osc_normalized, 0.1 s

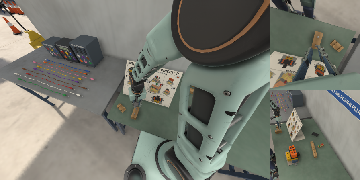R 269 244 112, 0 -1 -100, -50 87 -1, 24. Base. Camera -11 160 698, 55 20 -81, 33 -94 0

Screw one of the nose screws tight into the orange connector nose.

[0.000, 0.000, 0.000, 0.000, 0.000, 0.000, 0.66, 0.000, 0.000, 0.000]
